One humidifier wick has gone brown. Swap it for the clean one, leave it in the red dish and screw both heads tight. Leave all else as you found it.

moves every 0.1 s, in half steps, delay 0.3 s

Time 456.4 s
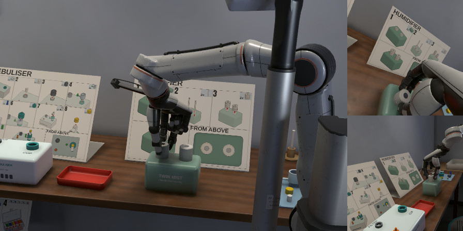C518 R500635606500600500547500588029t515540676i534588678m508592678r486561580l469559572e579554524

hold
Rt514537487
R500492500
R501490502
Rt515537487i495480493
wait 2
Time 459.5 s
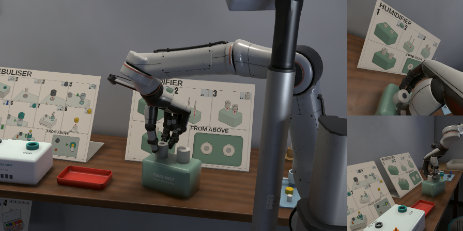C518 R500634607500600500561500579035t521537676i534593679m509593678r486561580l469559572e573556527

R503484498500496500500i500501500m500502500r500497509l501499505
R503476498i500499500l501499503
R503470498500504500500r500499507l500500502
R506468498500510500500r500500503l500500502
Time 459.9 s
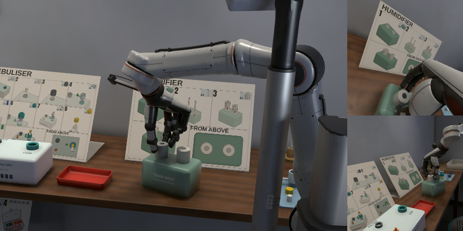C518 R500634607500600500558500581048t521532676i534601678m509601678r486560584l469557576e574556527

R510470497500520500500r500500503l500500502
R514476495500526500500l501500502
R515480494499532498500l501500502
R517484493499534498500l500500502
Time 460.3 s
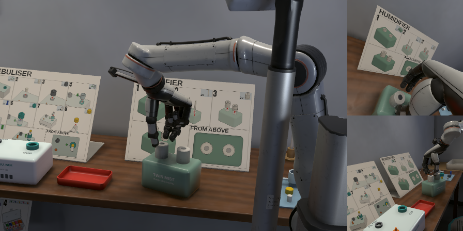C518 R500628606500600501560500580047t521532677i534600678m509600678r486557593l469556580e575555526

R520488493500536500500l500500502
R520490493500536500500l500499502
R521490492497536500500
R521492492497536500500
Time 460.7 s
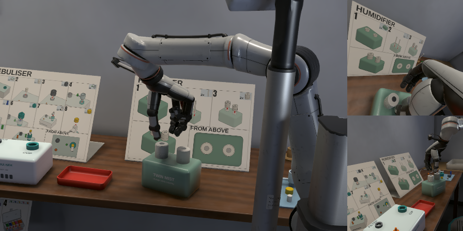C518 R503623605500600501577500564047t521532677i534600678m509600678r486557594l470556583e571557529

R521496492499536498500l501500500
R523498491499536498500
R524500492499536498500
R524502492499536498500
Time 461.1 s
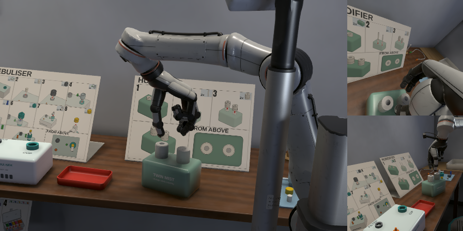C518 R507621603499600500591501540047t521532677i534600678m509600678r486557594l469555584e568558531

R521504492499534498500
R523506491499534498500
R521508492499532498500
R517508493499526498500
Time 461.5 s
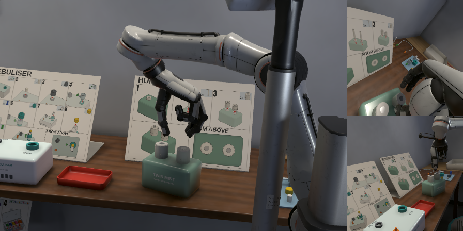C518 R512621601499600501599500514047t521532677i534600678m509600678r486557594l470556584e566559534

R512506496498518501500
R509504498498512501500
R506500498
R503500498
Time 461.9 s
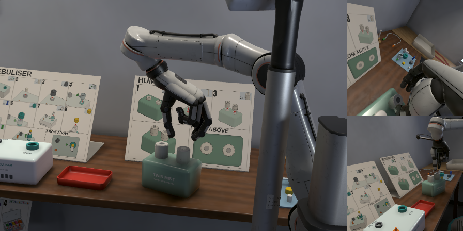C518 R515622600500600501600500491047t521532677i534600678m509600678r486557594l470556584e565560537

hold
hold
hold
hold
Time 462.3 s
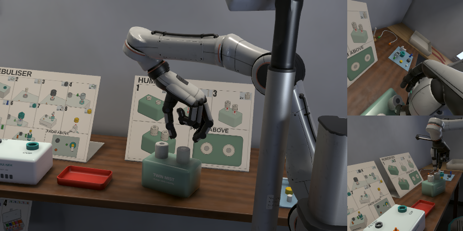C518 R516623599500600500599500486047t521532677i534600678m509600678r486557594l470556584e566560537

R502500499
R503502498
R503502498
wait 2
R502504499500502500500
R502510499500504500500
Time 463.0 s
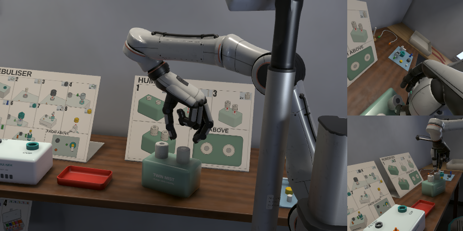C518 R516623599500600500599500486047t521532677i534600678m509600678r486557594l470556584e566560537

R500518497500504500500
R501524494500506500500
R501530494500506500500
R500532497500504500500
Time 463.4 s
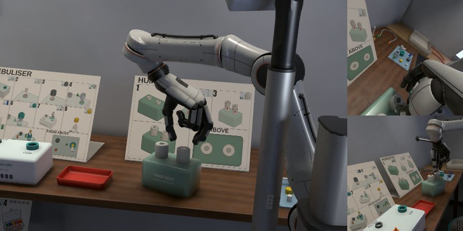C518 R516625599500600500599500484047t521532677i534600678m509600678r486557594l470556584e565560537

R500530497
R502522499t500503499i500498500m500498500
R503512498t501505499i500499500m500499500r500500499
R503506498t501511498i500496499m500497499r500500497l500500498
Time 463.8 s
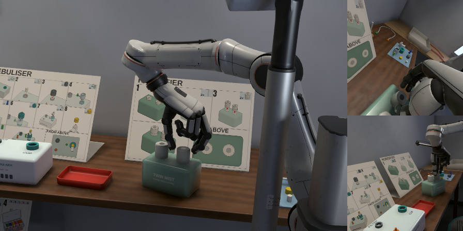C518 R516632598500600500598500480047t521532677i534600678m509600678r486557594l470556584e565561538

R502502499t500501500i500499500m500500501r499500500l500500501
Rt500506499i500497500m500497500r500500498l500500499
Rt501512497i499495499m500494498r500500496l501501496
Rt501518495i499492498m499492497l501501496
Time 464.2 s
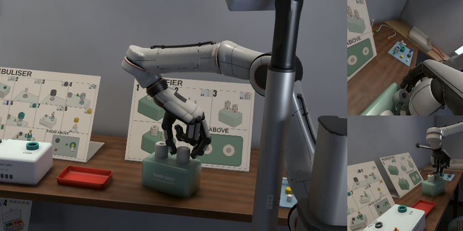C518 R516635598500600500598500481039t522537676i534597677m509598677r486557592l470556583e565561538

Rt503528492i499489497m499489496r500500496l501501496
Rt503534488i498486496m499489496r500500496l500501497
Rr500501496l500501497
Rt503536488i498484496m500488496r500501496l500501497
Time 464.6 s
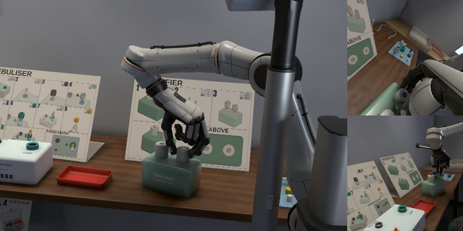C518 R515635598500600500598500481032t522540675i533593677m508592676r486557589l470557580e564561538

Rr500501496l500501497
Rr500501496l500501497
R504498499500496500500t504536487l500501497
R504498499500472500500r499502498
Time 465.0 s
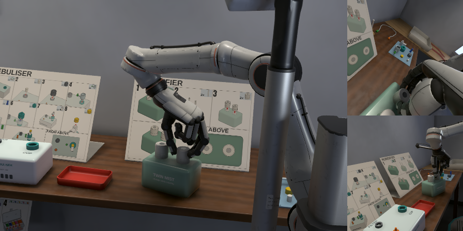C518 R515635598500600500598500481030t521541676i533592677m508591676r486558584l469558576e564561538

R506498501500444500500
R506498501502422499500
R504498502502408499500t500536487i498483495r500502499
R504498502500402500500
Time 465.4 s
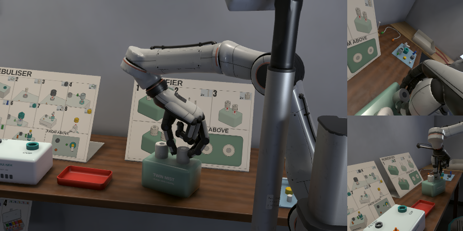C518 R515635598500600499600500495029t524541676i533593677m508590676r486559580l469559573e565560537

R502498503501402502500
R501498502503402500500
R501498502503402500500
R501498502501404502500
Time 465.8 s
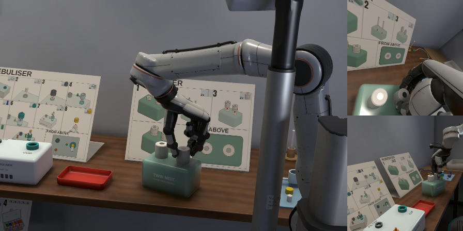C518 R516635598500600499581501559029t522541676i534592677m508590676r486561580l469559572e578555525

R501498502501406502500
R500498500501410502500
R500498500502418503500
R500498500502438503500
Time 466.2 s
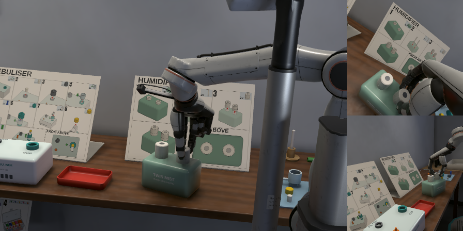C518 R516635598501600499521501598029t520541676i534592677m508591676r486561580l469559572e598553514

R501498502501458504500t504527491i498488496m500490496
R501500502500474503500t501509498i499496499m500496499
R500500500501488502500t500499500i500501500m500501500
R500500500501496502500t500499500i500501500
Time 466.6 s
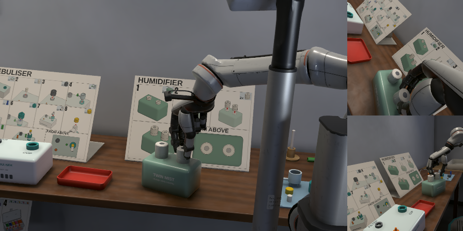C518 R516635598501600500466500594029t519541676i534592677m508591676r486561580l469559572e609555504

R500500500498498501500t500499500i500502500m500502500
Rt501499500i500503500m500502500
R502498499500504500500t501495499i500505500m500506500r500499502l500499502
R502488499500512500500t502495500m500506501r500500505
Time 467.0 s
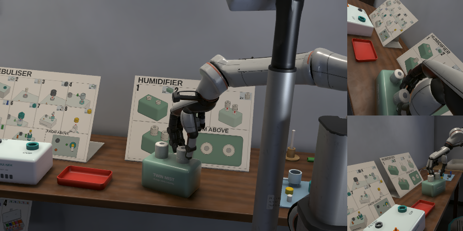C518 R516635598500600500457500590034t519538676i534593677m508593676r486561580l469559572e610555502

R502482499500518500500i500503501r500498505l501497507
R500484500500530500500t501499501m501501501r500495506l501499504
R500492500500546500500r500497506l502497505
R501498502500564500500r500498505l501498504
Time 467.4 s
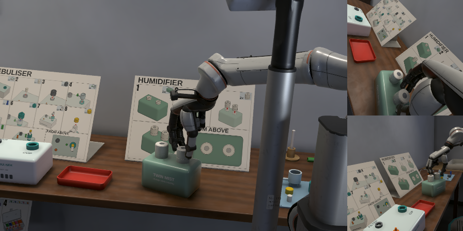C518 R516633598500600500462500593044t520533676i534598677m508599677r486560583l469558574e610555502

R501500502502580499500l501498504
R500498500500588497500r500500503
R500498500499596498500l500501502
R501502502499602498500m500501501r500501502
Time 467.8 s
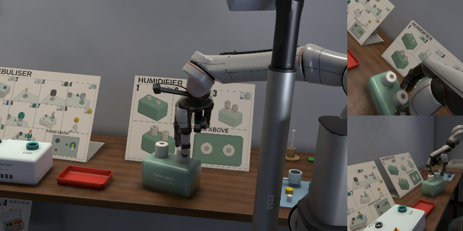C518 R516632598499600500502500600045t521533676i534599678m509599677r486556590l470554581e607554507

R501506502498604497500r500501502l500501502
R501506502498606497500
R503508500498608497500i500499500m500499500
R502508499496600498500t500505500i500495500m500494500
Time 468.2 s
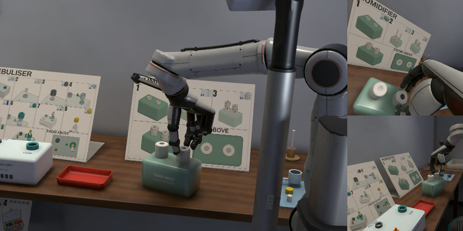C518 R516631598498600501569500572045t521533676i534599678m509600678r486557593l470555584e590553518

R502508499497586500500i500495500
R502510499497560500500i500494500m500494500
R503514500497532500500t500499500i500494500m500494500
R503512500497512500500i500494500m500494500
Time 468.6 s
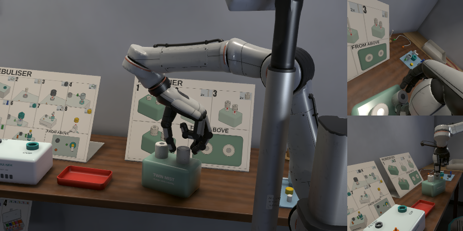C518 R516632598499600501600500503040t521535676i534596678m509597678r486557594l470555585e570558532

R502506499497500500500t501501500i500499500m500499500
R502500499500494500500t502517496i499493497m499493496r500500497l500500498
R500500497500494500500t503531491i498486495m499486493r500500496l501500496
R502498499500478500500t504539487i497481494m499482492r500500496l501501496
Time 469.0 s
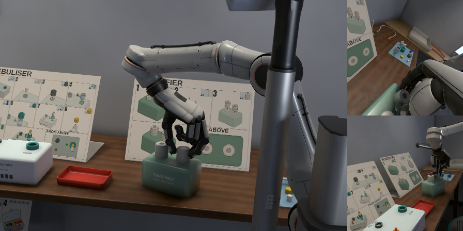C518 R516635598500600500598500481034t521535677i534591679m509591679r486557594l470555585e565561538

R502498499500452500500i497482494r500500496l501501496
R502498499500430500500t503537487i497481494m499482493r500500496l501501496
R502496499500416500500r499500496
R502496499500408500500r499501496l500501497
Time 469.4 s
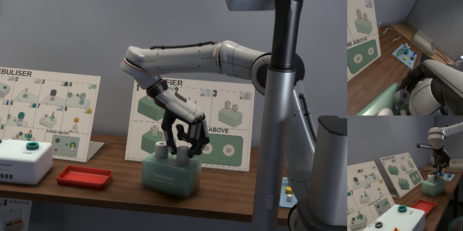C518 R516635598500600500600500495029t522539676i534590678m508590677r486557590l470556581e565560537

R502496499500406500500t502537487r500501496l500501497
R500496500501406502500
R502496499501406502500r500501496l500501497
R500498497501406502500
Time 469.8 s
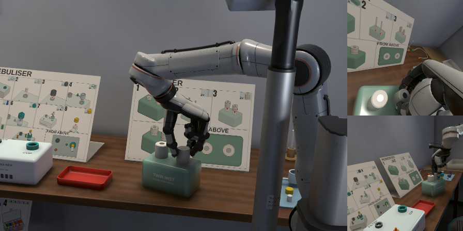C518 R516635598501600499583500556029t522540676i534590678m508590678r486558585l470557577e577555526

R500498497501408502500
R500498497500412503500r499502499l500501499
R500498497500418503500
R503498498501434504500
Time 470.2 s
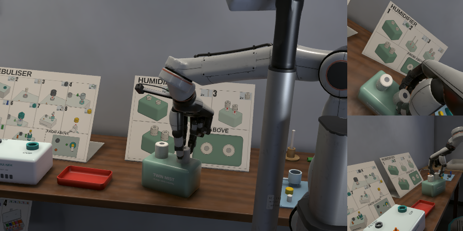C518 R516635599501600499525500597029t521540676i534590678m508590678r486559580l469558573e596553514

R503498498501452504500t502535489i497482494m500483493r500501499
R502498499501468502500t501517496i498491498m500492497
R502498499501484502500t500499500i500501500m500499500r500499500
R502498499500494503500m500501500r500499500
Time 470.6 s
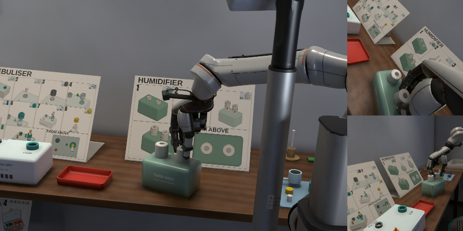C518 R516635599501600500469501595029t521540676i534590678m508590678r486560580l469559572e608554504

R502500499500496503500t500499500i500502500m500501500
Rt500499500i500502500m500502500
R502498499500502500500t500497500i500503500m500503500
R502492499500508500500t500494500i500507500m501508500r500500505l500499502
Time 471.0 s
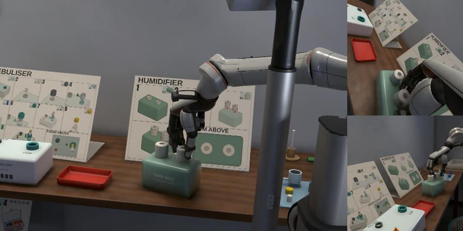C518 R515634599500600500458500591033t521537676i534591678m507592678r486559580l469559572e610555502

R502484499500514500500t500496500m501508499r500499505l501497507
R502482499500526500500t500499500m501504500r500498510l501498505
R501490502500540500500l501498508
R501496502500556500500r500499506l501499506
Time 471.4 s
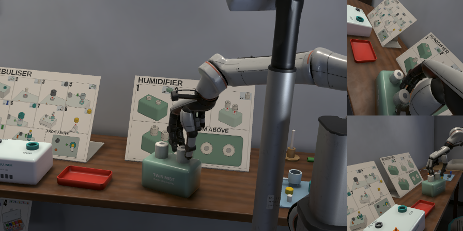C518 R516634598500600500461500592043t521533676i534597678m508598678r486559582l469559574e610555502

R501498502499572498500l501498504
R501498502499586498500r500500503l500500502
R501500502500596497500l500500501
R500502500500602497500
